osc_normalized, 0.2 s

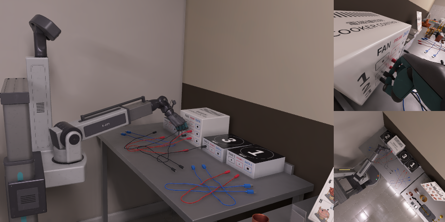R 771 104 76, 40 19 -90, 34 -94 -5, 0, tips 18 36 103, 19 59 103, 7 32 69, -8 28 64, -17 31 56. Base. Camera -127 -1646 683, 40 89 -24, 92 -40 3

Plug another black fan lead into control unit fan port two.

[0.003, -0.003, -0.003, 0.000, 0.000, 0.000, 1.00, 0.006, 0.026, -0.012, 0.007, -0.020, -0.014, 0.000, 0.000, 0.000, 0.000, 0.000, 0.000, 0.000, 0.000, 0.000, 0.000, 0.000, 0.000]
